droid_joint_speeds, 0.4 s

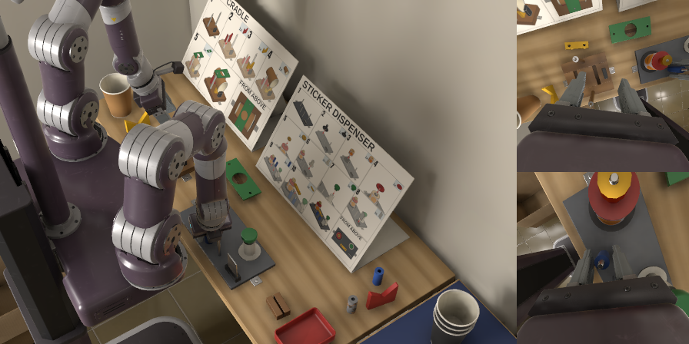R joints -31 19 84 79 137 21 -2, 270 3 39, 7 33 -94, 97 -24 -1, 36. L joints 31 8 41 127 116 18 8, 318 271 196, 32 -14 -94, -42 -91 -1, 60. Torso joints 815. Base. Camera -166 -949 1504, 34 55 -76, 85 -53 -1

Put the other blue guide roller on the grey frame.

[0.22, -0.54, -0.15, 0.63, -0.10, -0.07, 0.15, 0.65, 0.00, 0.00, 0.00, 0.00, 0.00, 0.00, 0.00, 0.36, 0.000, 0.000, 0.000, 0.000]
